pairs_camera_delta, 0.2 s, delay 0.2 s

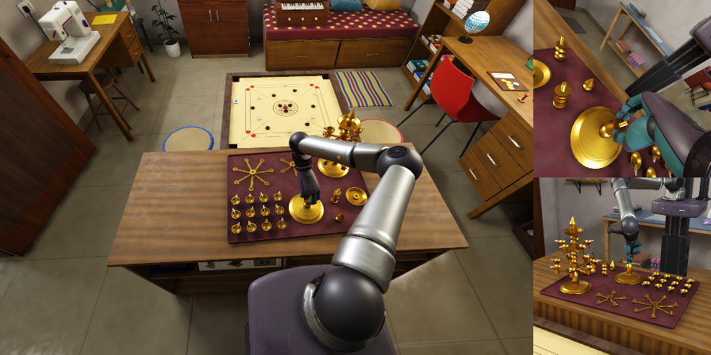R 173 76 955, 0 58 82, 36 76 -54, 20, tips 17 30 124, 23 65 125, 6 65 125, -10 43 56, -22 42 51. Base. Head -6 54. Camera 1716, 0 -58 -82

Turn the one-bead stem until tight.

position x=-1 y=+0 z=-1 rotation rx=+0.0 ry=+33.5 rz=+47.4 grip=-14 thumb thumb_x=+1 thumb_y=+12 thumb_z=-4 index index_x=-1 index_y=-7 index_z=-2 middle middle_x=+0 middle_y=-8 middle_z=-3 ring ring_x=+0 ring_y=+0 ring_z=+0 little little_x=+1 little_y=-1 little_z=+0 | base forward=+0 left=+0 turn_left=+0.0 | head pan=+0.0 tilt=-0.1
